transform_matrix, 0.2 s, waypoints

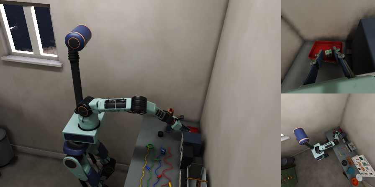R 747 218 60, 76 23 -61, 29 -96 0, 40. Base. Camera 473 -1111 1186, -8 85 -52, 99 12 4
matrix: 0.579 0.289 0.763 0.747 0.177 -0.957 0.228 0.218 0.796 0.004 -0.605 0.060; gripper: 0.040
base: 0.000 0.000 0.000

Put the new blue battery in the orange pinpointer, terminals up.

matrix: 0.579 0.289 0.763 0.743 0.177 -0.957 0.228 0.218 0.796 0.003 -0.605 0.069
